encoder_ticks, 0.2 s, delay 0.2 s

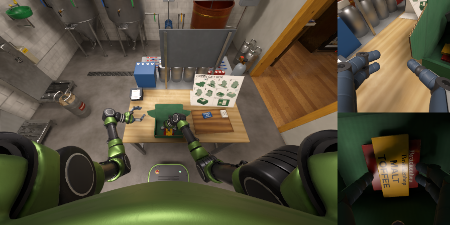R joints -22 3 81 39 -72 103, 448 -3 31, 0 0 -100, 0 -100 0, 72, tips 0 -44 145, 12 45 146, -12 45 147. L joints 25 5 84 55 -110 -14, 548 214 173, 65 -64 -41, -76 -55 -34, 46, tips 0 32 146, 12 -31 147, -12 -31 146. Torso joints 758. Base. Camera 100 1 947, 50 0 -87, -1 -100 0
1800,2084,2969,2493,1233,3222,72,0,-44,145,12,45,146,-12,45,147,2332,2106,3008,2676,795,1892,46,0,32,146,12,-31,147,-12,-31,146,758,0,0,2048

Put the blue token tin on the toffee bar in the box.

1810,2065,3083,2479,1154,3273,71,0,-45,145,12,44,146,-12,44,147,2332,2106,3009,2676,795,1892,46,0,32,146,12,-31,146,-12,-32,146,758,0,0,2048
